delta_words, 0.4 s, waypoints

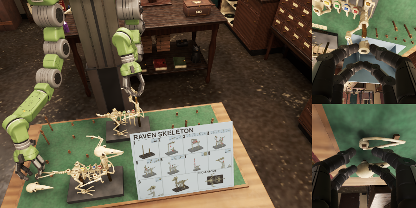R -593 921 533, 5 93 -37, 99 -1 13, 26, tips 19 -21 147, 18 21 146, -18 22 146, -18 -21 147. L -119 693 811, 18 88 -43, 92 0 38, 14, tips 18 15 146, 18 -15 146, -18 -6 146, -18 4 146. Base. Camera 979, -3 69 73, 100 4 0

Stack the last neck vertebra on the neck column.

R right 0 close 1t500500500i500500500m500500500r500500500 L down 4 away 1 close 14t500482491i500528486m500526484r500473483 B500500500
